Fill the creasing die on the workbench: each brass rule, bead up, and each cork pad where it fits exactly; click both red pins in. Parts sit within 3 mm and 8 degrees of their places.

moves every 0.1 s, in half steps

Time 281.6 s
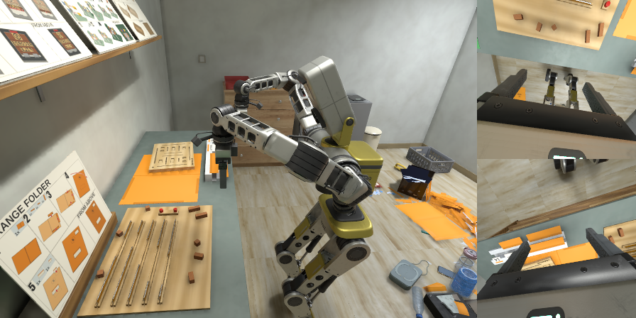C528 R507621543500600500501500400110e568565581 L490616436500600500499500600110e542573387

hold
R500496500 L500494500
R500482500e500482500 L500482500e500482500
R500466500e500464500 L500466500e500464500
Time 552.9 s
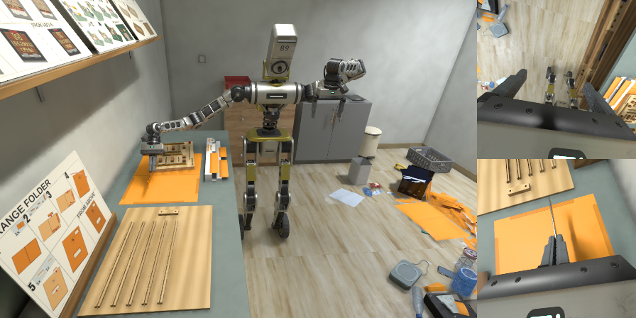C528 R397665525503576436400500496003e440633617 L602595531500600500400500494110e649552585

hold
hold
hold
hold
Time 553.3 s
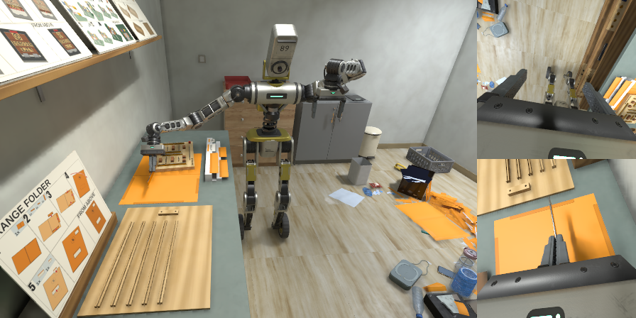C528 R397666525503577436400500495003e440633617 L603595530500600500400500494110e649552585

hold
hold
R494500522
R489498549500498500500
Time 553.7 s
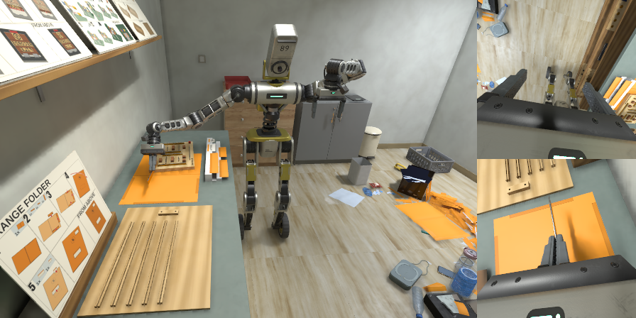C528 R397665528503577436400500495003e440633618 L603595530500600500400500494110e649552585

R483500576500496500500
R479500597500494500500
R475502612500494500500e510516566
R473500619500492500500e513514563
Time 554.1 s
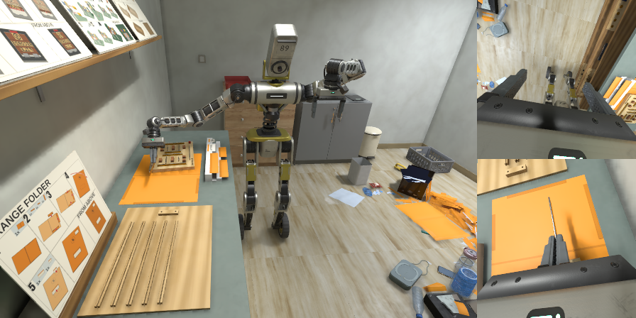C528 R392665550505576435400500492003e441635632 L603595531500600500400500494110e649552585

R472500622500492500500e511508560
R472500622502494499500e511502557
R472502622502494499500e510498553
R471504620500494500500e508494547
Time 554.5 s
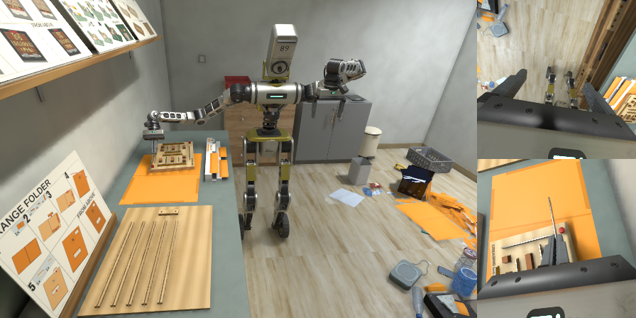C528 R386665576509576436401500487003e443636644 L603595531500600500400500494110e649552585

R473508616500494500500e506490541
R477516605500494500500e503488533
R484526575500494500500e503492520
R490532546e500498507
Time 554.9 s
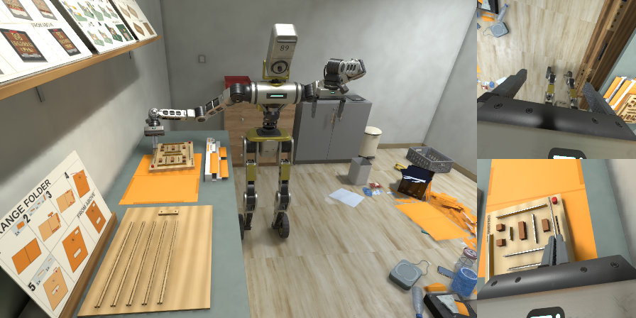C528 R382669595511576436402500483003e444635651 L603595531500600500400500494110e649551585

R495526519
R499516506
hold
R500502500
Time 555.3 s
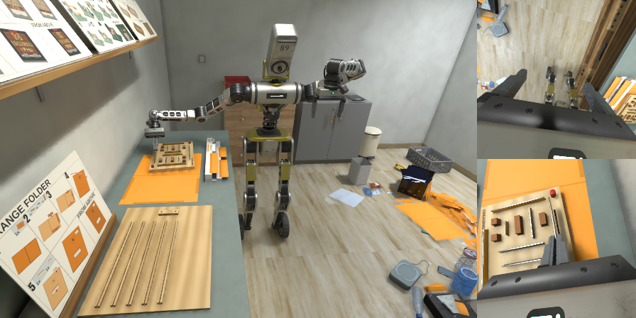C528 R381672596511576436402500483003e445635651 L603595531500600500400500494110e649551585

hold
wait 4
R500500497
hold
hold
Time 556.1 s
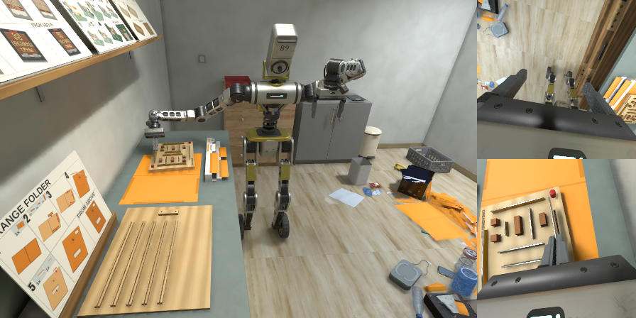C528 R381672596511576436402500483003e444635651 L603595531500600500400500494110e649551585

hold
R497498510506500501500
R495500519508500501500
R497506515
R499516506
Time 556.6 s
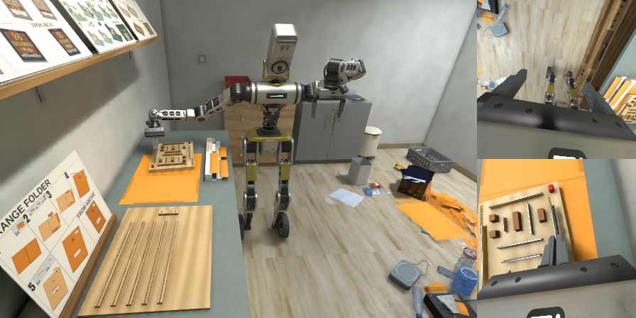C528 R381673599511579439402500483003e444634652 L603595531500600500400500494110e649551585

R500518500
R500516500
R500510500501500502500
R498508501
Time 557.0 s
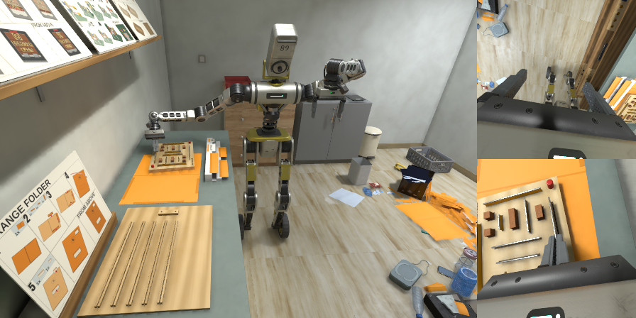C528 R381676598511579439402500483003e444635651 L603595531500600500400500494110e649551585

R497504500
R494504499502500499500
R493502498
R493502498
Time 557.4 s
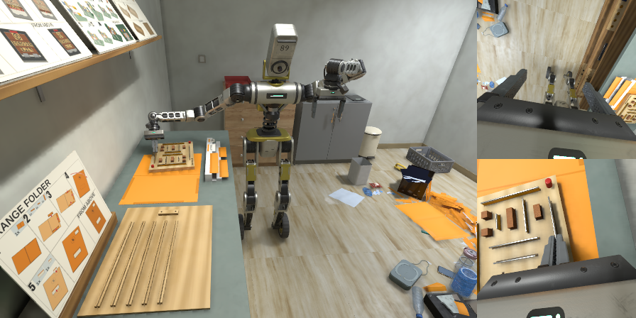C528 R380677598511579440402500482003e443634650 L603595531500600500400500494110e649551585

R498500497
R501502494
R504502492
R505504494498500501500
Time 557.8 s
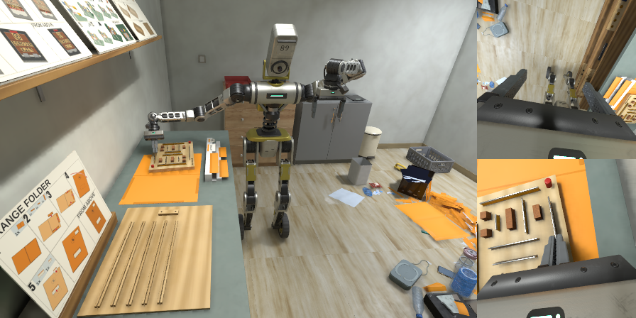C528 R380677598511579440402500482003e443634650 L603595531500600500400500494110e649551585

R504508495496500501500
R502512496494500499500
R502512496494500499500
R500512497496500498500
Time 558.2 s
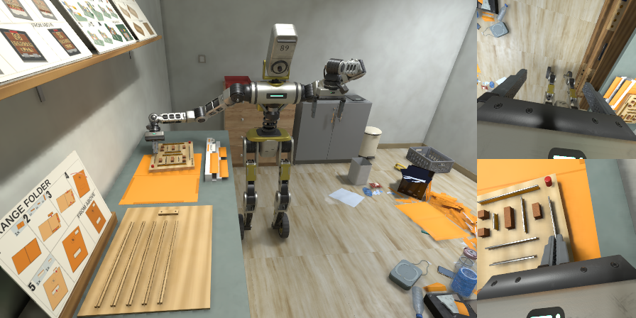C528 R380679598511578438402499483003e444635650 L602595531500600500400500494110e649551585

hold
hold
hold
R502502496498500501512
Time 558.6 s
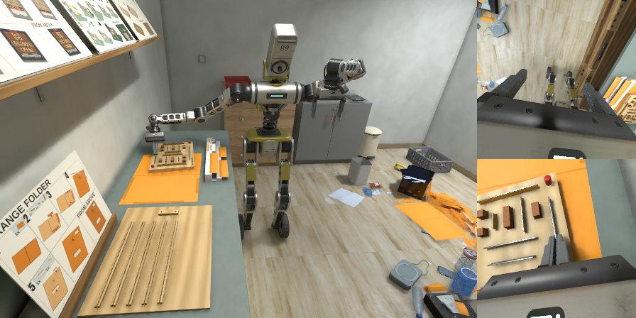C528 R380680598511577437402500483003e444635650 L603595531500600500400500494110e649551585

hold
hold
R500500500
R501496502
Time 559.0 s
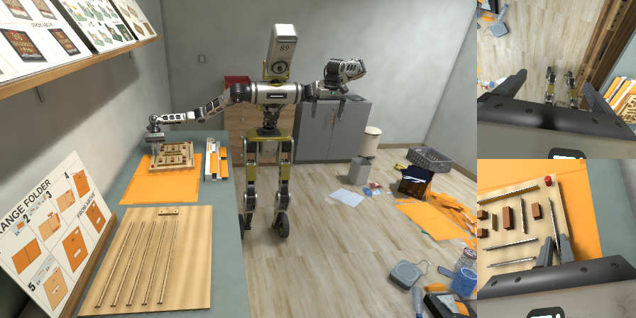C528 R380680597511577437402500483015e444635650 L603595531500600500400500494110e649551585

R500474500
R501448502
R505412506e497486520
R515390516e496482528
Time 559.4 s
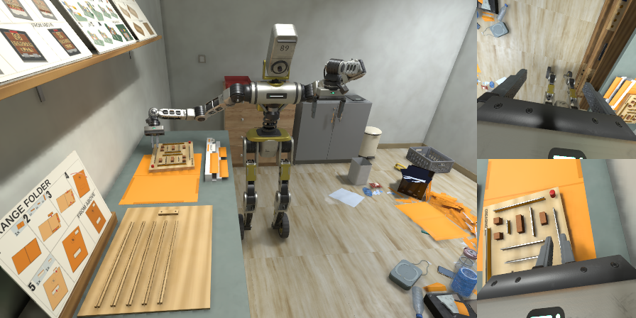C528 R381666598511577437402499483015e444634653 L603595531500600500400500494110e649551585

R532390536e509488541
R552406558e526498553
R570440578
R578472586500498497540e562510578
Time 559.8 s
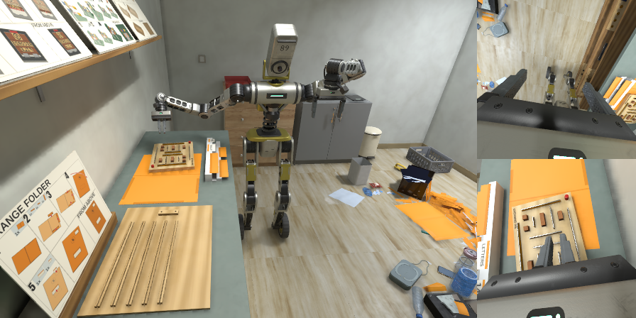C528 R393650611510577437401499483015e450633664 L603595531500600500400500494110e649551585

R566494573500498497540e558506569
R547500552499498498540
R525506526499500498540
R509508508499500498540
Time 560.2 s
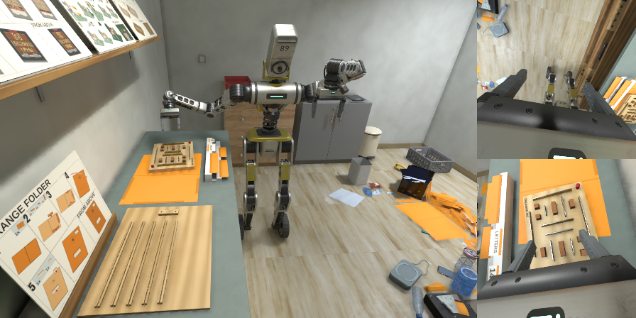C528 R401649621511577437402500483096e459635674 L603595531500600500400500494110e649552585

R501508502499500498525
hold
hold
hold
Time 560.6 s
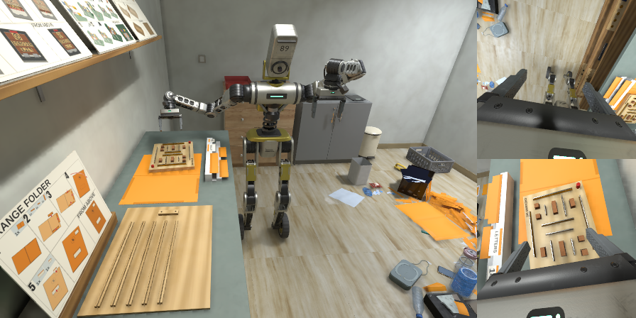C528 R402650621511576436402500483110e460635674 L603595531500600500400500494110e649552585

hold
hold
hold
hold
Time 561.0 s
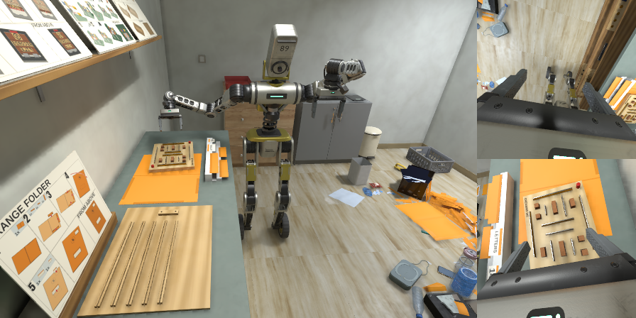C528 R402650621511576437402500483110e460635674 L603595531500600500400500494110e649552585

hold
hold
hold
hold
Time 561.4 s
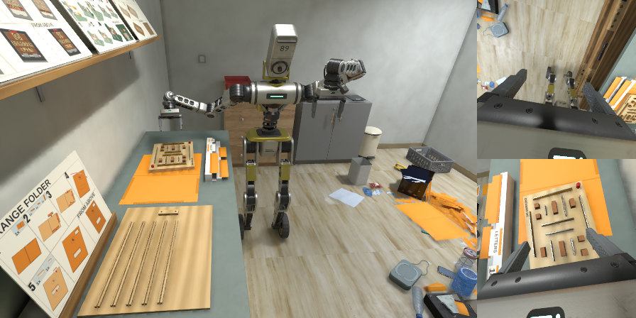C528 R402650621511576437402500483110e460635674 L603595531500600500400500494110e649552585

done
